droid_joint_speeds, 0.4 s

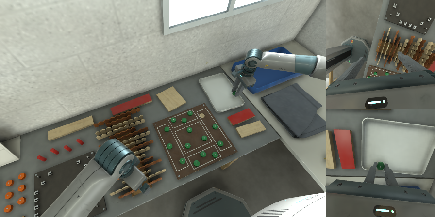R joints 89 48 -99 90 -91 80 -40, 652 -339 49, 0 0 -100, 99 -14 0, 28. L joints 113 73 -97 135 105 -96 -3, 404 360 218, 0 0 -100, 90 43 0, 128. Torso joints 722. Base. Camera 245 292 880, 50 -19 -85, -41 -91 -3

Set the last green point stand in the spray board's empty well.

[0.04, -0.35, -0.01, 0.08, 0.11, 0.07, 0.41, 0.86, 0.00, 0.00, 0.00, 0.00, 0.00, 0.00, 0.00, 0.00, 0.000, 0.000, 0.000, 0.000]
